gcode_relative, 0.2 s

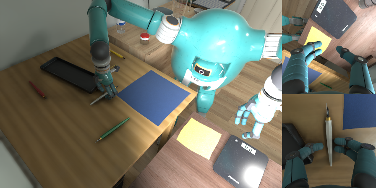R 389 -443 3, 1 0 -100, 47 88 0, 26, tips 0 -22 129, 12 21 130, -12 21 130. L 483 107 118, -1 0 -100, 99 15 -1, 37, tips 0 28 146, 12 -26 147, -12 -26 147. Base. Camera 901 -173 622, -67 -13 -73, -26 96 6

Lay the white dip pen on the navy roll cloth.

T1 G91 G1 X0.0 Y0.0 Z-0.9 A0.0 B0.0 C0.0 S19.5
T1 M100 (thumb) 0.0 4.8 0.0
T1 M100 (index) 0.0 -5.1 0.1
T1 M100 (middle) 0.0 -5.1 0.1
T2 G91 G1 X0.0 Y0.0 Z0.0 A0.0 B0.0 C0.0 S36.9
